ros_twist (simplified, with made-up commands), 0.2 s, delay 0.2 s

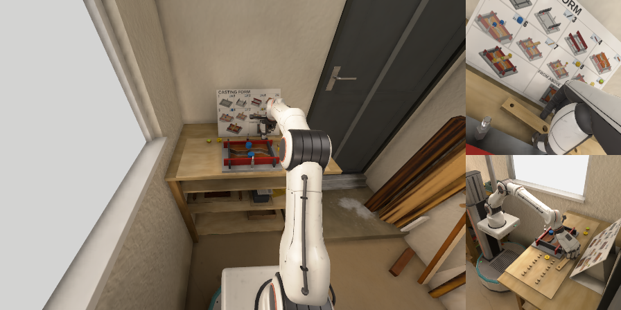R 851 -72 31, 0 0 -100, 100 -9 0, 19, tips 21 38 176, 21 95 178, 9 62 105, -14 57 94, -30 55 85. Camera 27 153 601, 76 -3 -65, -4 -100 0

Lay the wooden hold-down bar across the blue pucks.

twist: {linear: {x: 0.000, y: 0.000, z: 0.000}, angular: {x: 0.00, y: 0.00, z: 0.00}}
gripper: {position: 0.014}
thumb: {thumb_x: 0.000, thumb_y: -0.013, thumb_z: 0.001}
index: {index_x: 0.000, index_y: -0.008, index_z: 0.000}
middle: {middle_x: 0.000, middle_y: 0.000, middle_z: 0.000}
ring: {ring_x: 0.000, ring_y: 0.000, ring_z: 0.000}
little: {little_x: 0.000, little_y: 0.000, little_z: 0.000}
